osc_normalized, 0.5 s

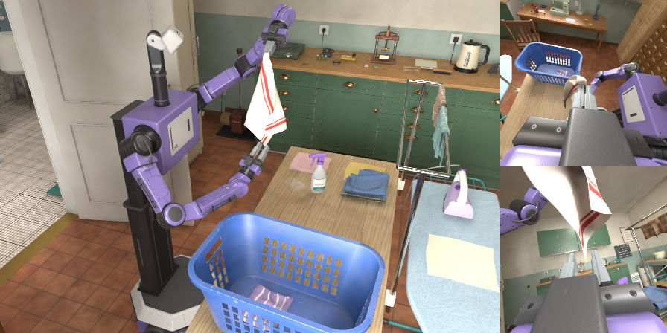R 452 135 1134, 27 76 58, 95 -30 -6, 30. L 472 102 1551, -6 -85 -53, -100 7 0, 2. Base. Camera 967 -1387 2032, -30 79 -53, 94 35 -1

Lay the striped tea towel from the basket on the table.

[0.025, 0.052, 0.054, 0.000, 0.000, 0.000, 0.36, 0.000, 0.000, 0.000, 0.000, 0.000, 0.000, 0.99, 0.000, 0.000, 0.000]
